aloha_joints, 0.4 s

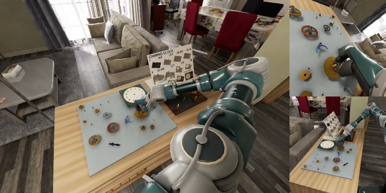R joints 68 95 -101 119 48 -28 38, 399 -363 65, -1 0 -100, 99 17 -1, 4, tips 15 37 124, 24 56 126, 6 55 125, -10 41 59, -21 41 54. Torso joints 657. Base. Head -49 47. Camera 105 -65 648, 45 -51 -74, -75 -66 0
[1.182, 1.657, -1.771, 2.085, 0.842, -0.482, 0.667, 0.04, 0.015, 0.037, 0.124, 0.024, 0.056, 0.126, 0.006, 0.055, 0.125, -0.010, 0.041, 0.059, -0.021, 0.041, 0.054, 0.657, 0.000, 0.000, 0.000, -0.849, 0.822]

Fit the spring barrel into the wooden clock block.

[1.298, 1.902, -1.713, 2.173, 1.039, -0.619, 0.595, 0.00, 0.016, 0.044, 0.122, 0.023, 0.051, 0.124, 0.006, 0.052, 0.124, -0.010, 0.042, 0.058, -0.021, 0.041, 0.052, 0.657, 0.000, 0.000, 0.000, -0.847, 0.822]
